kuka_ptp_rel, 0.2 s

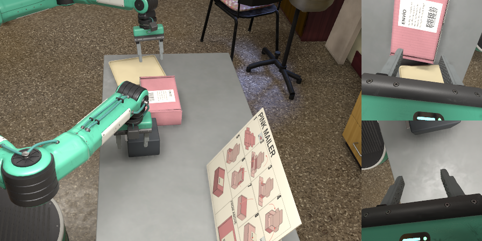R joints 100 48 -102 102 100 -77 -36, 590 -222 953, 0 14 -99, 100 -3 -1, 70. L joints 88 37 -81 78 95 -85 -53, 710 198 990, 6 -24 -97, -100 6 -8, 70. Torso joints 595. Base. Camera 512 -1129 1847, 18 73 -66, 98 -20 5

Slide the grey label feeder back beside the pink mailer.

R: PTP_REL {A1 0.02, A2 0.09, A3 0.01, A4 0.12, A5 -0.02, A6 0.01, A7 0.03}
L: PTP_REL {A1 0.03, A2 0.04, A3 0.00, A4 0.15, A5 -0.02, A6 0.00, A7 0.10}
